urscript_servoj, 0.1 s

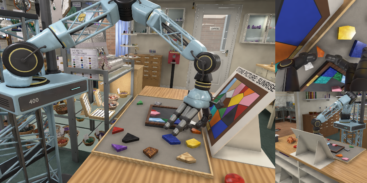R joints -56 57 -51 92 47 59 116, 717 275 26, -5 -6 -100, -59 -81 8, 24, tips 0 -25 158, 30 125 157, 0 23 160, -30 120 162. Torso joints 527. Camera 797 -408 383, -44 85 -30, 88 47 4
servoj([-0.9766, 1.0004, -0.8862, 1.6027, 0.8146, 1.0229, 2.0330])
rq_move(215)
set_thumb([0.000, -0.025, 0.158])
set_index([0.030, 0.125, 0.157])
set_middle([0.000, 0.023, 0.160])
set_ring([-0.030, 0.120, 0.162])
set_torso([0.527])

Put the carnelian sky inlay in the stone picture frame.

servoj([-0.9731, 1.0055, -0.8813, 1.6035, 0.8186, 1.0158, 2.0301])
rq_move(232)
set_thumb([0.000, -0.020, 0.158])
set_middle([0.000, 0.017, 0.161])
set_ring([-0.030, 0.125, 0.157])
